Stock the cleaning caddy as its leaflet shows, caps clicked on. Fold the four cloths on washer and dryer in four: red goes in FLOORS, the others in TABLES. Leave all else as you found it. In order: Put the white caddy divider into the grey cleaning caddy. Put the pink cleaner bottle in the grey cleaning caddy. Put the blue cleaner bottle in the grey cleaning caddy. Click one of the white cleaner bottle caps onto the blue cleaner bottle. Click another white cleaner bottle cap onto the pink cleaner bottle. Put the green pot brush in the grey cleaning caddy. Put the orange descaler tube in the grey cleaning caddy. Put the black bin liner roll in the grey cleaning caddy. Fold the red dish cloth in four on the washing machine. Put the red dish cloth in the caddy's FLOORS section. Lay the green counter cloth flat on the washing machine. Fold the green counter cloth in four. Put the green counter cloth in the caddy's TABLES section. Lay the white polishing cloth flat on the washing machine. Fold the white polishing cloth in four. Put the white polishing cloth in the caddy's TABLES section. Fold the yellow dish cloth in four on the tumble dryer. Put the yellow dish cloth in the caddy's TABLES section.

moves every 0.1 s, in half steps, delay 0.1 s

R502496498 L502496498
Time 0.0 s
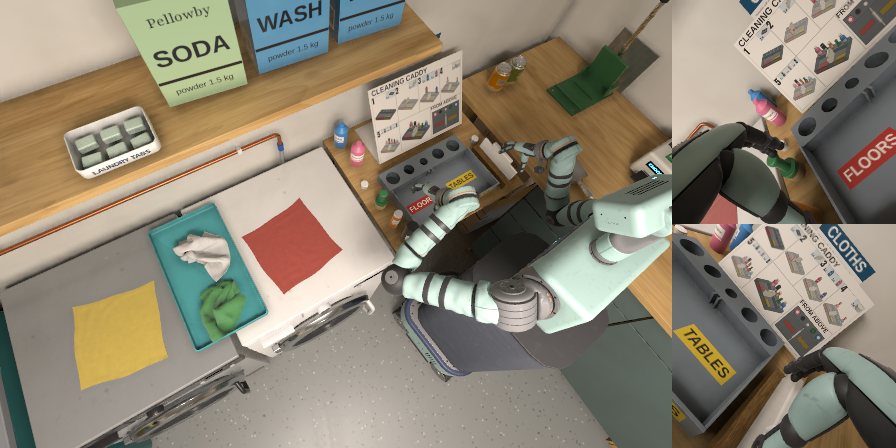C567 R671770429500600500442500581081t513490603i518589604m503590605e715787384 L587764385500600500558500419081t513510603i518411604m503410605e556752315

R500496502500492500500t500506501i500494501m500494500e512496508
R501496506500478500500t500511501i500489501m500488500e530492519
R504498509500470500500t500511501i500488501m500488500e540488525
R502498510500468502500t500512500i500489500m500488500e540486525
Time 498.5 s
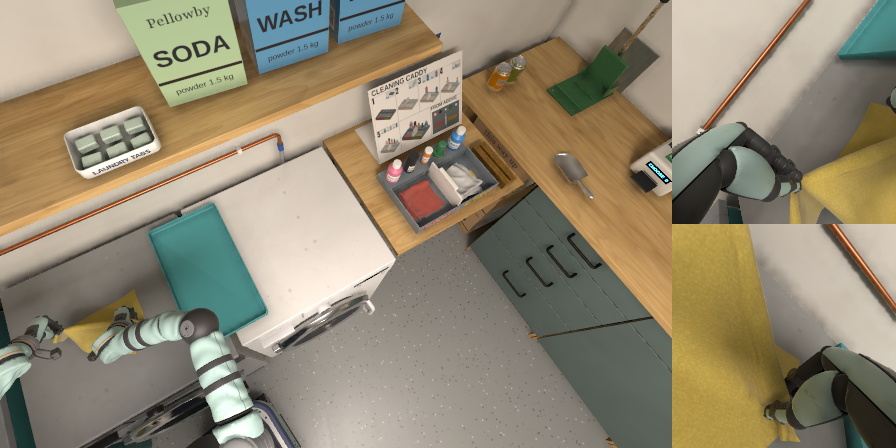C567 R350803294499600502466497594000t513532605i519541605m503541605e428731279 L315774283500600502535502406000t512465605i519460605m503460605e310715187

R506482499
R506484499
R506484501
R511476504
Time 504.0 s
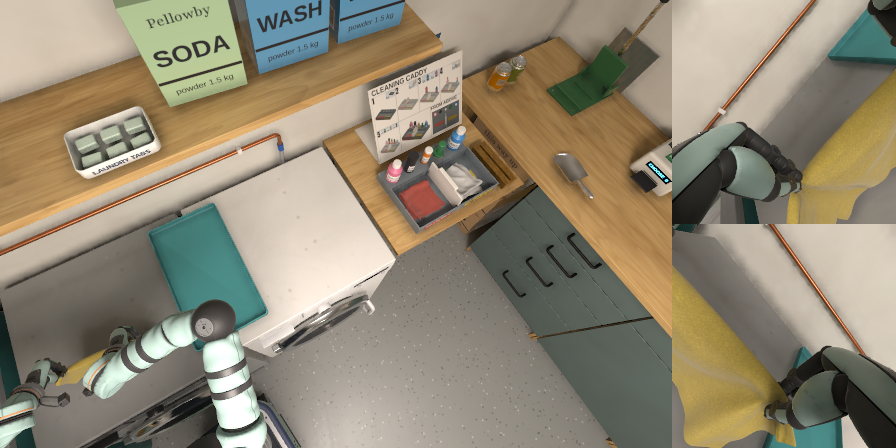C567 R371770274508600506455498589000t513532605i519541605m503541605e444702278 L331766254499600502544503410000t512465605i519460605m503460605e306700170

R520496468501496496500 L523496461
R520496468501496496500 L523496461498496500500
R520496468501496496500 L523496461498496500500
R520496468501496496500 L523496463500496500500
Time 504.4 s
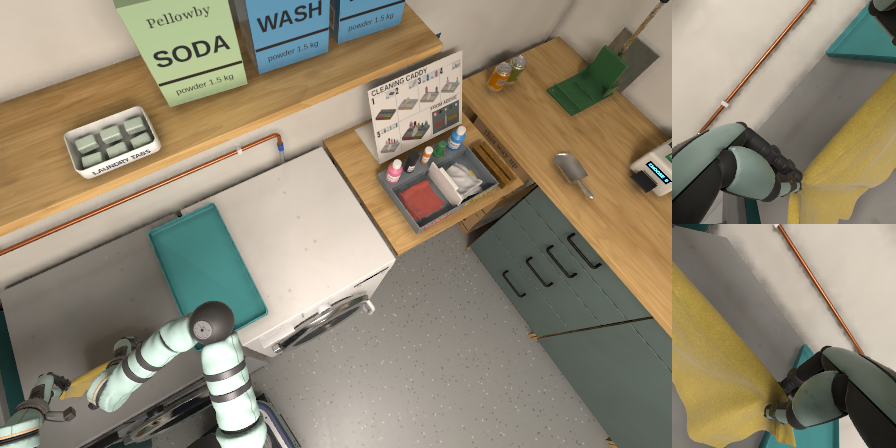C567 R375770268510599508453498588000t513532605i519541605m503541605e444700277 L335765246499600502548503412000t512465605i519460605m503460605e306697167

R520498468501496496500 L523496463500494498500
R520498468501496496500 L523496461
R520496468501496496500 L523496461498496500500
R521496469502496498500 L521498463498496500500
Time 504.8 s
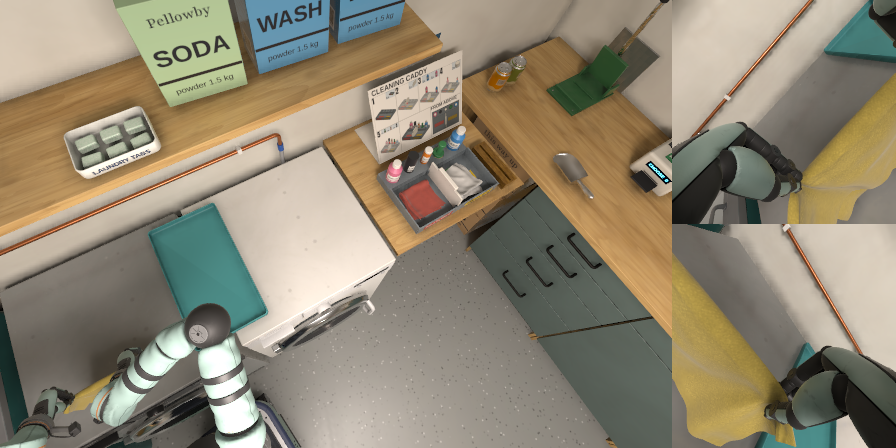C567 R380770261513599509450498586000t513532605i519541605m503541605e442697275 L340765238500600502550502414000t512465605i519460605m503460605e306695164

R513496481502496498500 L514498479
hold
R502498500
hold
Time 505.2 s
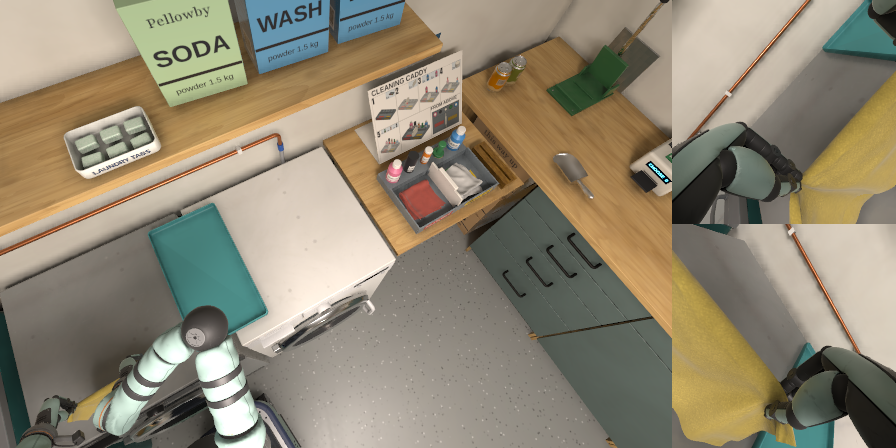C567 R382770258514598511448498585000t513532605i519541605m503541605e442695274 L342765234499600502552502414000t512465605i519460605m503460605e306693163

L502496498
hold
hold
hold
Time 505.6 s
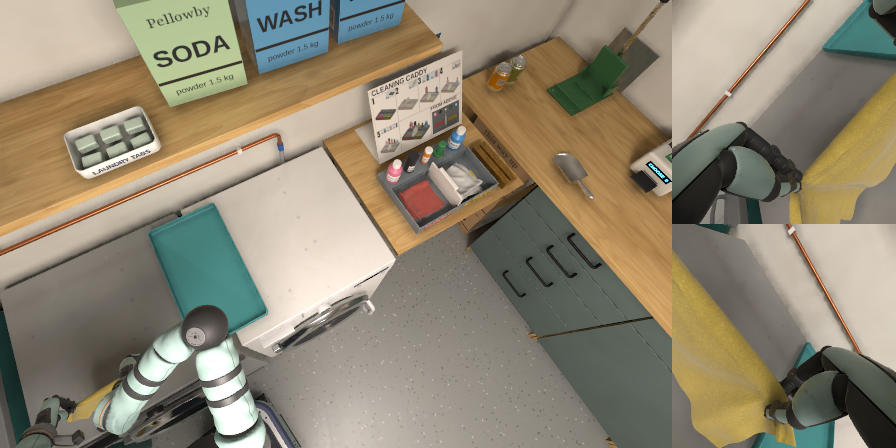C567 R382770258514598510448499585000t513532605i519541605m503541605e442695274 L342765234499600502552502414000t512465605i519460605m503460605e306693163

hold
hold
hold
hold
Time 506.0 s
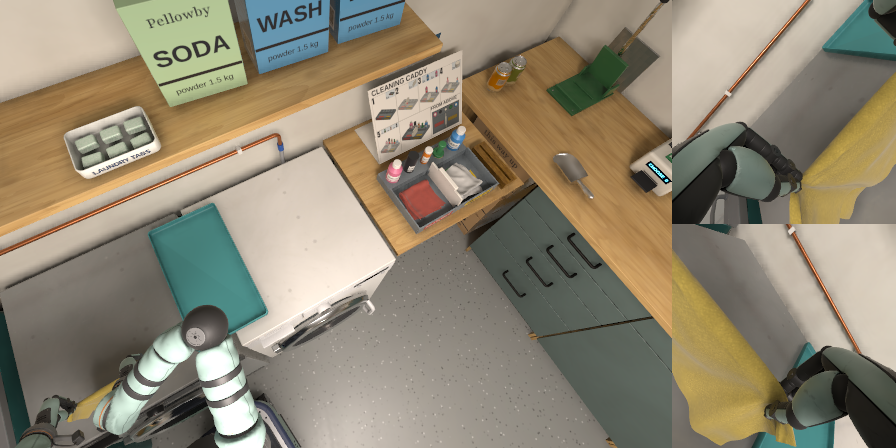C567 R382770258514598510448499585000t513532605i519541605m503541605e442695274 L342765234500600502552502414000t512465605i519460605m503460605e306693163

hold
hold
hold
hold
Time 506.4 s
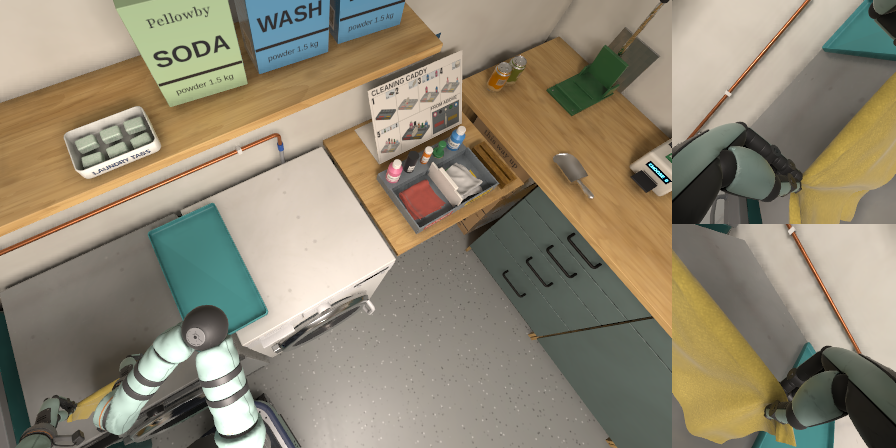C567 R382770258514598510448499585000t513532605i519541605m503541605e442695274 L342765234500600502552502414000t512465605i519460605m503460605e306693163

hold
hold
hold
hold
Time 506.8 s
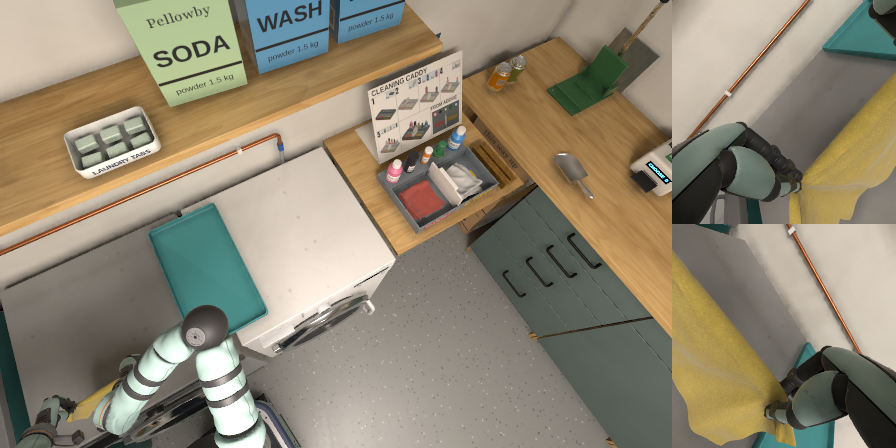C567 R382770258514598510448499585000t513532605i519541605m503541605e442695274 L342765234500600502552502414000t512465605i519460605m503460605e306693163

hold
R500498500 L502498500
R498506502 L498506502
R497514507498500500500 L497514507
R496518509498500498500 L496516509498500498500
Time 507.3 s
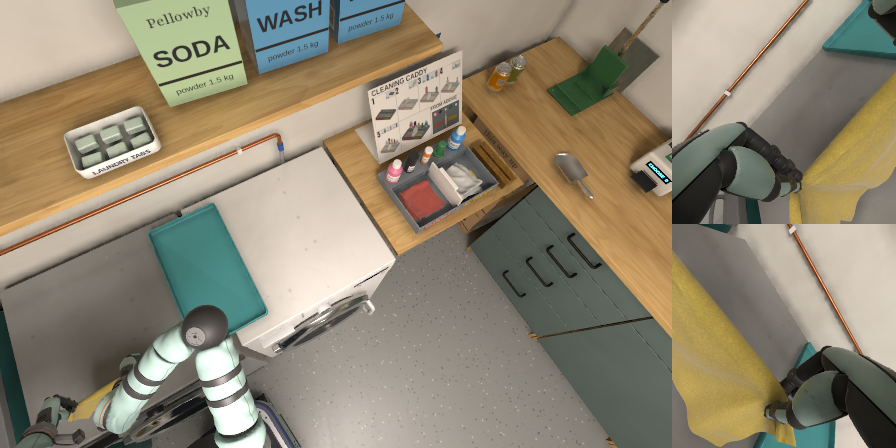C567 R381771258514598510448499585000t513532605i519541605m503541605e441695274 L342767235500600501552501414000t512465605i519460605m503460605e306694164

R494516511498500498500 L496516511
R496516509498500498500 L496518509498500498500
R496516509498500498500 L496516509498500498500
R494512511498500498500 L494512511498500498500
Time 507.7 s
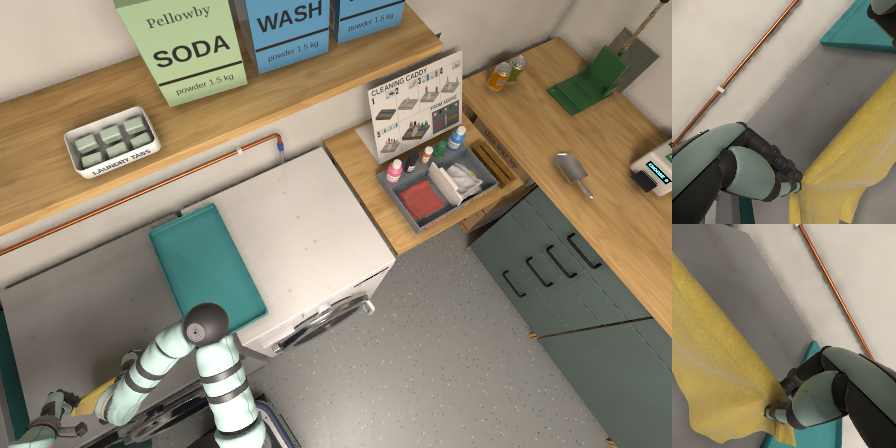C567 R380776261516598508448501585000t513532605i519541605m503541605e441699276 L341771237501600499552499414000t512465605i519460605m503460605e306697166

R492508514498500498500 L491508514498500498500
R491508516496500501500 L491506516498500498500
R491508516496500499500 L491506516498500498500
R491506516 L491506516498500498500
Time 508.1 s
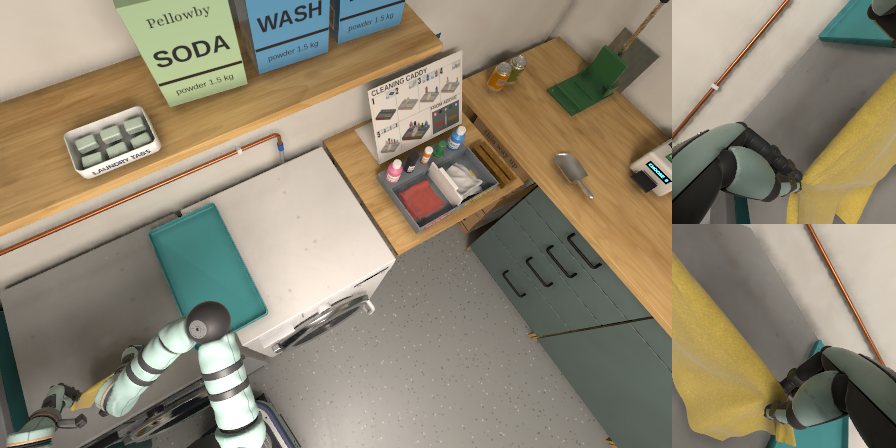C567 R378779264517598505448504585000t513532605i519541605m503541605e441703278 L338774241502600497552496414000t512465605i519460605m503460605e305699168

R491506516498500498500 L491508516498500498500
R491508516 L491508516498500498500
R491508516498500500500 L491508516498500498500
R491510516496500499500 L491510516496500499500e505504515
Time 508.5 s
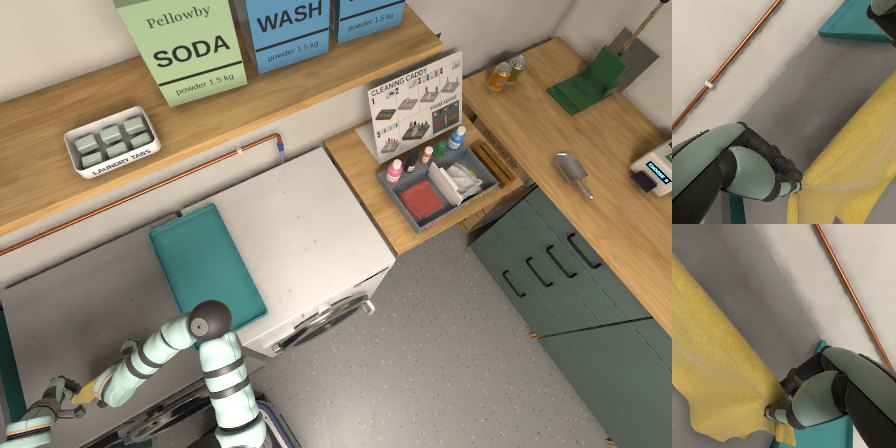C567 R375781268518598503448507585000t513532605i519541605m503541605e441706279 L336776245504600495551493414000t512465605i519460605m503460605e305701171

R491512516493500497500 L491514516495500497500e506510519
R493514516493500497500 L489516518495500497500
R493514516493500497500 L489518518495498497500
R491514514494500499500 L489518518495500497500
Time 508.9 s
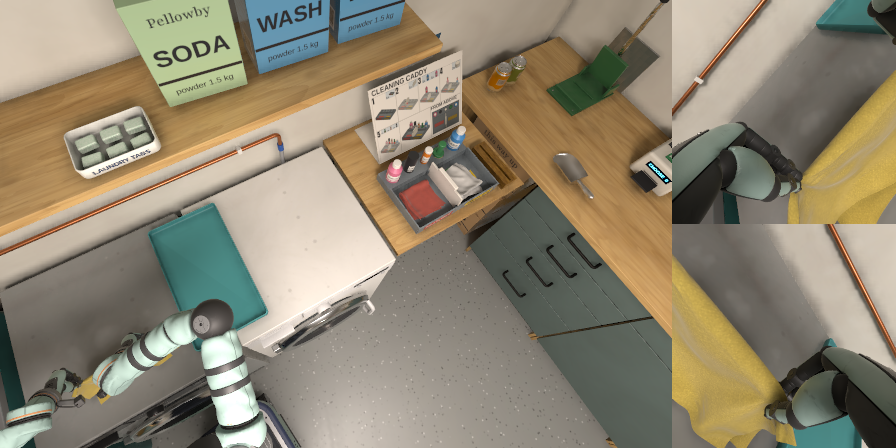C567 R373784272520598498448512585000t513532605i519541605m503541605e441709280 L334780249506599491551489415000t512465605i519460605m503460605e306703174

R491514514494500499500 L489518516495500497500
R491512516493500497500 L489518516495500497500
R491512516493500497500 L489516518495500497500
R491514516493500497500 L489516518495500497500
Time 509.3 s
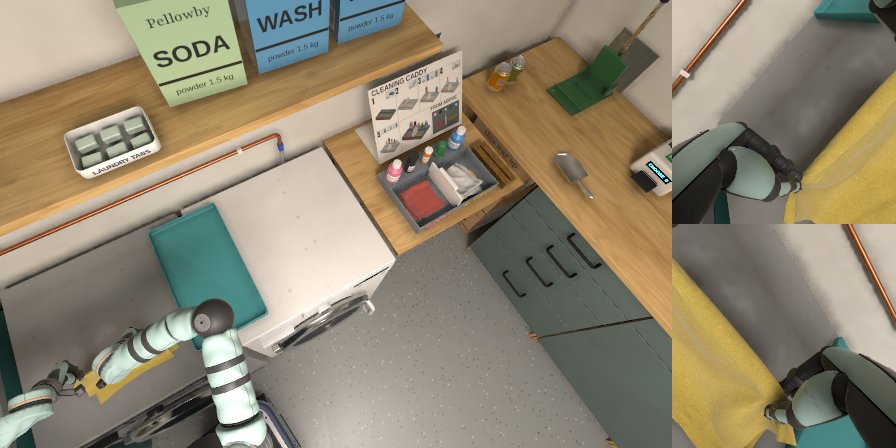C567 R371788276522597493449518584000t513532605i519541605m503541605e440713281 L331785253509599486551484416000t512465605i519460605m503460605e306707177

R493514516493500497500 L491518518496500499500
R493514516494500499500 L491518516495500497500
R491514514494500499500 L489518516495500497500
R491514514493500497500 L489516518495500497500
